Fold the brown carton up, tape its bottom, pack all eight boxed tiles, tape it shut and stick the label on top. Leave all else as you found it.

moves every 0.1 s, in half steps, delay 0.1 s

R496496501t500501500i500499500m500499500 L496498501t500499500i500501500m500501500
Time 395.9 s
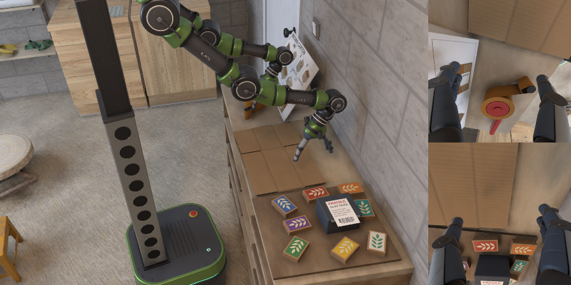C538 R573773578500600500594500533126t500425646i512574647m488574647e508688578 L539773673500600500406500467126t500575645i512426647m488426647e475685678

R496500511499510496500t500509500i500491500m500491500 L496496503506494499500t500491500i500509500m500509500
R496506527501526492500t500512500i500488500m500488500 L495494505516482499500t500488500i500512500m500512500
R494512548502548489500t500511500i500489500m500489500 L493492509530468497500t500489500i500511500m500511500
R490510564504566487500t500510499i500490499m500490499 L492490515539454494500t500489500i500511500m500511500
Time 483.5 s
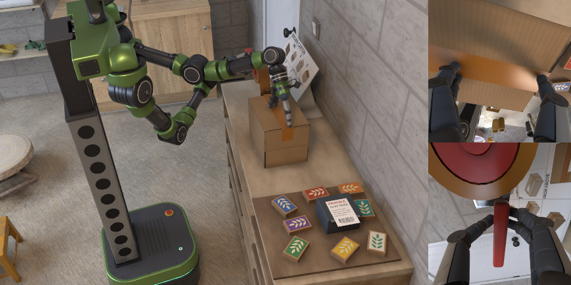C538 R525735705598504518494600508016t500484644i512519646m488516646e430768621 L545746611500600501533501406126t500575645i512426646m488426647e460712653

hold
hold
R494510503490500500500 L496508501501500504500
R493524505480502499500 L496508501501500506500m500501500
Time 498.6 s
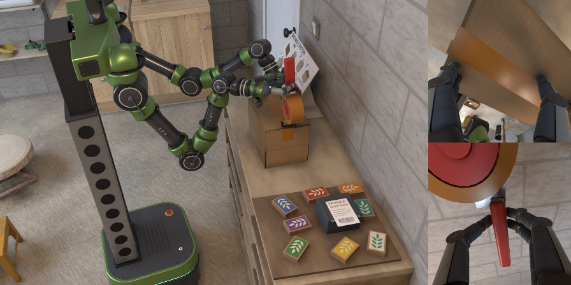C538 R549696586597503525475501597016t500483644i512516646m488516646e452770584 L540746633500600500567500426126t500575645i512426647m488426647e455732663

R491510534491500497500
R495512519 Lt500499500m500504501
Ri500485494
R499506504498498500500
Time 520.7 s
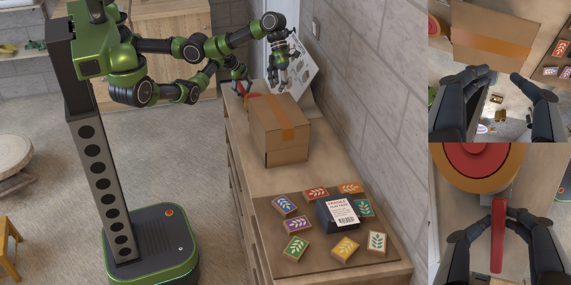C538 R512789723512598483408505461016t500482645i512517646m488515646e447733650 L541711610494600505533507406035t500527645i512474647m488474647e463687650

Rt500498500i500502500m500502500
R498498498t500497500i500503500m500503500
R498498498500500500500t500497500i500504500m500504500
Rt500492500i500508500m500510500
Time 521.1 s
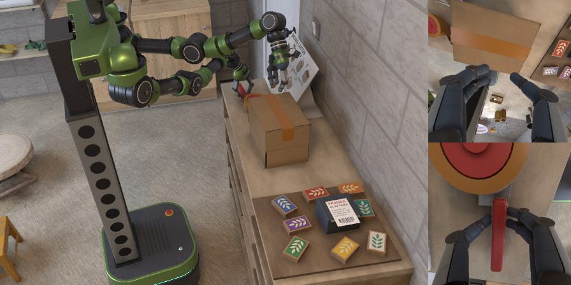C538 R512790724507598481408499461022t500479646i512520646m488517646e450727652 L541711610494600505533507406035t500527645i512474647m488474647e463687650

Rt500493500i500506500
Rt500495500
hold
hold
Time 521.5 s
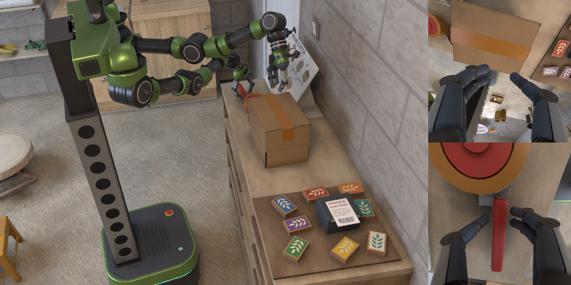C538 R512790724507598481408499461036t500472646i512526646m488525646e450727652 L541711610494600505533507406035t500527645i512474647m488474647e463687650

R497484496m500501500
R498466498
R498444498
R498430498
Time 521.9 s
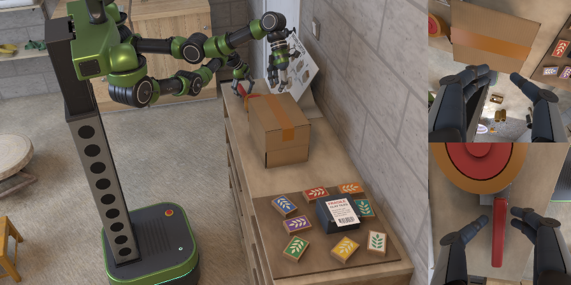C538 R512787724507598481408499461038t500472646i512527646m488527646e450727652 L541711610494600505533507406035t500527645i512474647m488474647e463687650

R497432496
R497442496
R497462496
hold
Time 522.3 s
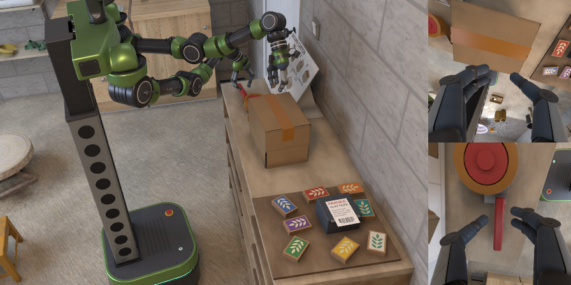C538 R512777723507598481408499461038t500472646i512527646m488527646e450728652 L541711610494600505533507406035t500527645i512474647m488474647e463687650

hold
hold
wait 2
R496492499 L496494499
R496482499e502478502 L496484501e500474502
